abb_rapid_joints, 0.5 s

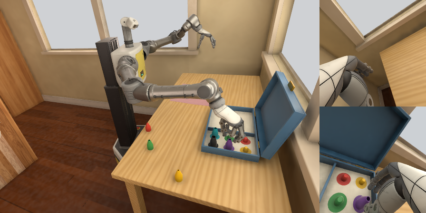R joints 50 82 -38 59 -111 64 -153, 673 -681 77, 0 0 -100, 80 -60 0, 33, tips 15 26 134, 26 73 135, 6 76 136, -11 46 62. L joints 72 67 -39 121 71 -97 64, 626 249 244, 0 0 -100, -100 0 0, 104, tips 9 10 133, 25 -112 135, 6 -113 135, -11 -113 131. Torso joints 599. Base. Camera 511 -1306 601, -18 84 -51, 98 15 -9
T_ROB_R: MoveAbsJ [50.2,81.7,-38.3,58.7,-110.8,63.9,-152.6], vmax, fine, tool0;
T_ROB_R: g_MoveTo 32.6;
T_ROB_R: Set_thumb [14.5,26.1,134.0];
T_ROB_R: Set_index [26.2,73.3,135.4];
T_ROB_R: Set_middle [6.3,76.3,135.9];
T_ROB_R: Set_ring [-10.9,45.6,61.6];
T_ROB_L: MoveAbsJ [71.7,67.0,-38.8,121.4,70.7,-97.0,63.8], vmax, fine, tool0;
T_ROB_L: g_MoveTo 103.7;
T_ROB_L: Set_thumb [8.8,10.0,133.1];
T_ROB_L: Set_index [24.9,-112.4,134.9];
T_ROB_L: Set_middle [6.5,-112.6,135.3];
T_ROB_L: Set_ring [-11.3,-113.1,131.3];
Set_torso [599.0];
Set_base [0.0,0.0,0.0];

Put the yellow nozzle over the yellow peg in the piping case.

T_ROB_R: MoveAbsJ [41.5,93.2,-36.8,64.2,-104.2,62.8,-148.0], vmax, fine, tool0;
T_ROB_R: g_MoveTo 35.1;
T_ROB_R: Set_thumb [14.7,25.2,133.9];
T_ROB_R: Set_index [25.2,76.7,135.4];
T_ROB_R: Set_middle [6.3,76.3,135.0];
T_ROB_R: Set_ring [-10.9,43.9,70.9];
T_ROB_L: MoveAbsJ [71.7,67.0,-38.8,121.4,70.7,-96.9,63.7], vmax, fine, tool0;
